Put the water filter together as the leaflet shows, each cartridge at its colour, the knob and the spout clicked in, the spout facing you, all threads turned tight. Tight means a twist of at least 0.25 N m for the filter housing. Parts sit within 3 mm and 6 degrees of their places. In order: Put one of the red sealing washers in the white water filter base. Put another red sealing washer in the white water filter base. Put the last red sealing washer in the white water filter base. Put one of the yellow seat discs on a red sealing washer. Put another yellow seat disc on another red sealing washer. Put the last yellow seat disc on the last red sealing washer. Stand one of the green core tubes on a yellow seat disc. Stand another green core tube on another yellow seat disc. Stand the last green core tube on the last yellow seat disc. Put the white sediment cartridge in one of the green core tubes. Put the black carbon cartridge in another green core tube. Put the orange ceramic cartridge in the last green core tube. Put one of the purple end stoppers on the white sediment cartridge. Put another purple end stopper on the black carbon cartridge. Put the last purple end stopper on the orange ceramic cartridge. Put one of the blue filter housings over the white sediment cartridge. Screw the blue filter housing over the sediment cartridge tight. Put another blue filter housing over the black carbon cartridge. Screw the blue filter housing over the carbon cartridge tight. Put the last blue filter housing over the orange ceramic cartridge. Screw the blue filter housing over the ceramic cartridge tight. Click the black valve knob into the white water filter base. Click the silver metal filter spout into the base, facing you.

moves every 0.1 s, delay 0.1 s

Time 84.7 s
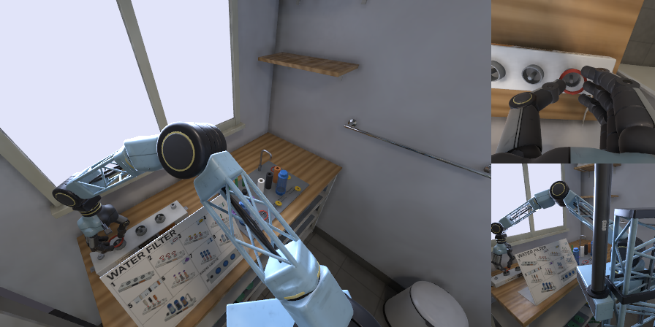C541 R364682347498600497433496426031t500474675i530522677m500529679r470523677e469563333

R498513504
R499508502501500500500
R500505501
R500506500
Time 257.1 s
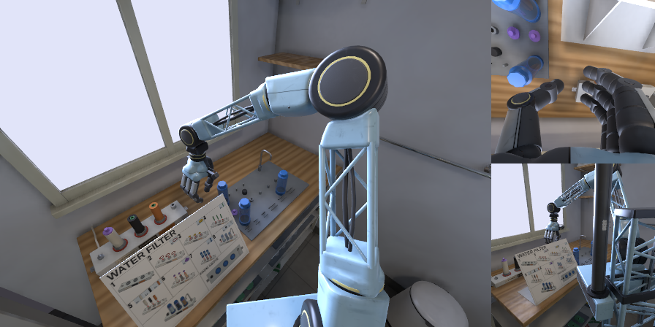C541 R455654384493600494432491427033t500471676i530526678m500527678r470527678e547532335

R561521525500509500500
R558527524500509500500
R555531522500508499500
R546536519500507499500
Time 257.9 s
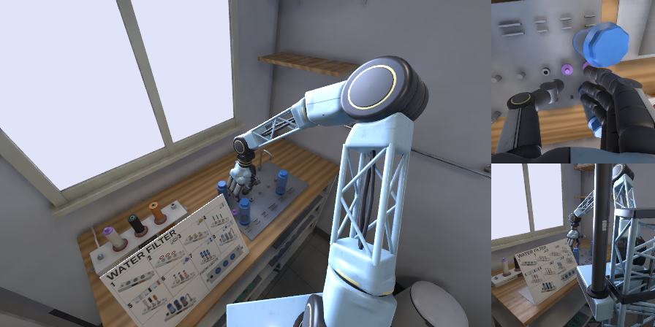C541 R495677399492600494418490444033t500471676i530526678m500527678r470527678e565537339

R501516500
R500507500
R500503500
hold
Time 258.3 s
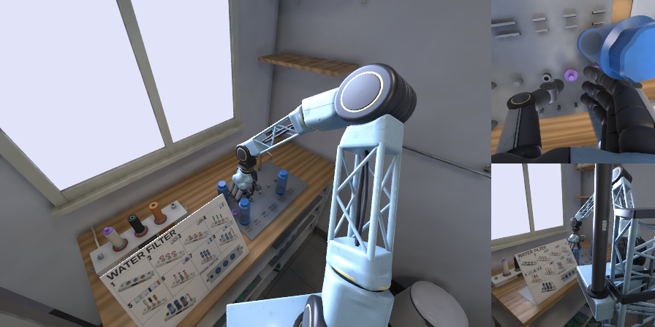C541 R496685400492600495417490444033t500471676i530526678m500527678r470527678e564541343

hold
R500505499
R500512499
R500519499
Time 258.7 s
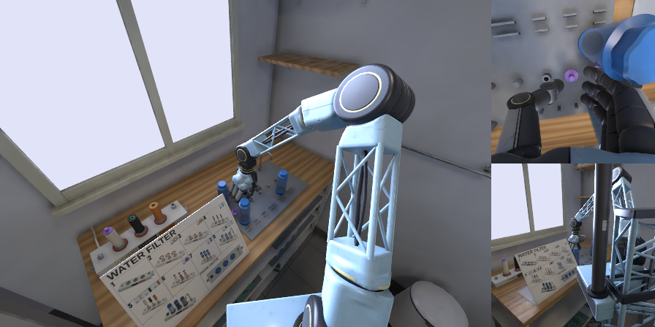C541 R496687400492600495417491444033t500471676i530526678m500527678r470527678e564541344

R499521500
R500517500
R500511500
R500504500
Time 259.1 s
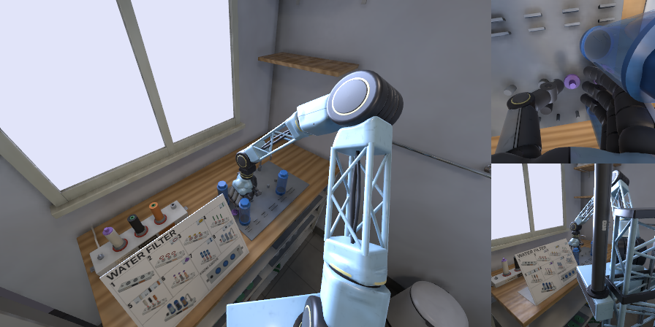C541 R496694400492600495417490444033t500471676i530526678m500527678r470527678e563544348

hold
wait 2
Rt500503500i500497500m500497500r500496500
Rt500504500i500496500m500495500r500495500
Rt500504500i500496500r500495500
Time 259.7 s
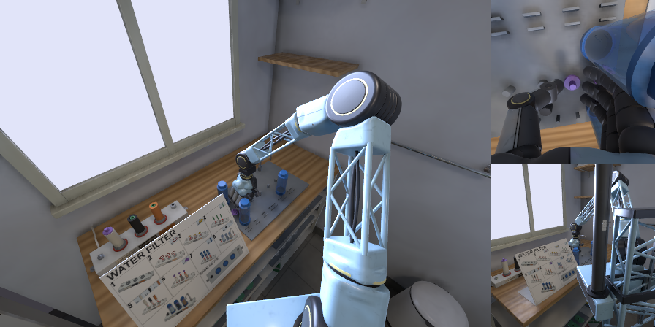C541 R496695400492600495417491444031t500472676i530525678m500526678r470525678e562545348

Rt500504500i500496500m500495500r500495500
Rt500504500i500496500m500495500r500495500
Rt500504500i500496500m500495500r500495500
Rt500504500i500496500m500495500r500495500
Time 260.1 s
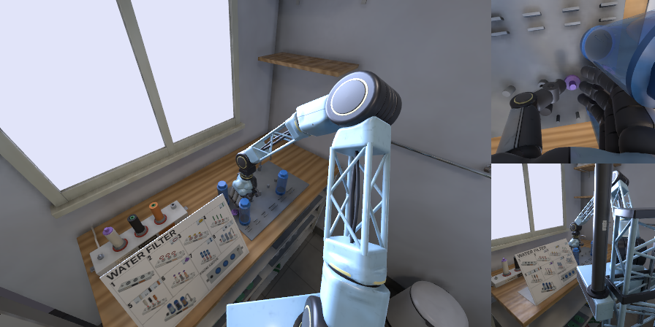C541 R496695400492600495417491444021t500476676i530521678m500520678r470519678e562545348

Rt500504500i500496500m500495500r500495500
Rt500504500i500496500m500495500r500495500
Rt500504500i500496500
Rt500504500i500496500m500500499
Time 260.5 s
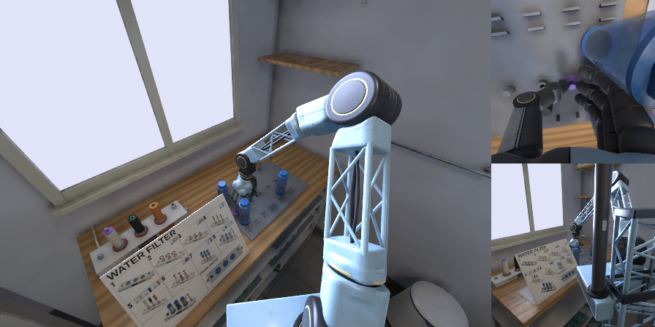C541 R496694400492600495417491444012t500480676i530516678m500516679r470514678e562545348

Rt500501499i500500499m500498499r500499499
Rt500503498i500500499m500497498r500499499
Rt500502499m500496499
R500499500t500503499i500499500m500495499r500498500
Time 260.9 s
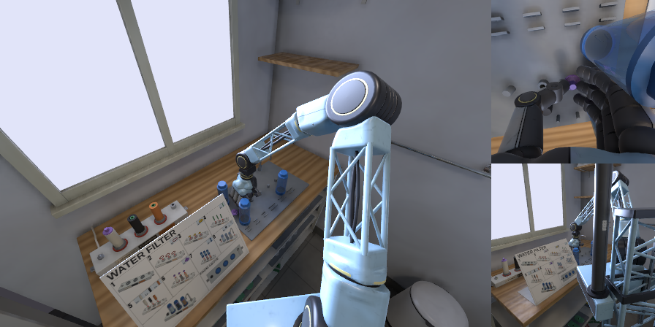C541 R496695400492600495417491444011t500481675i530514677m500516678r470512677e562545348

R500497500
R500490500
R500481500
R500476500
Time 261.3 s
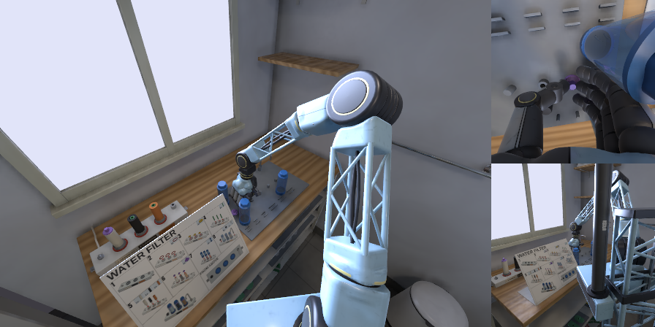C541 R496692400492600495417491444010t500481675i530514677m500515678r470510678e563543346

R500477499
R500484500e506495494
Re505500499
hold
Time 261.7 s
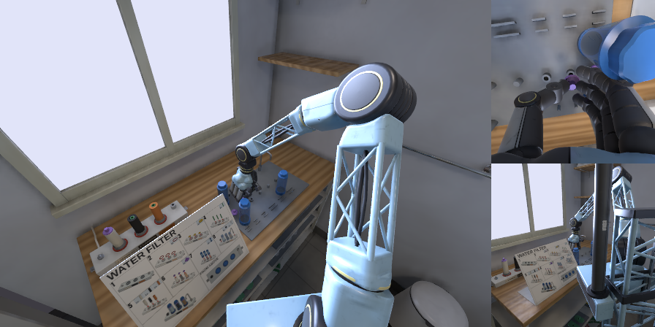C540 R496684400492600495417491444010t500481675i530514677m500515678r470510677e565540343

hold
hold
hold
R501495500
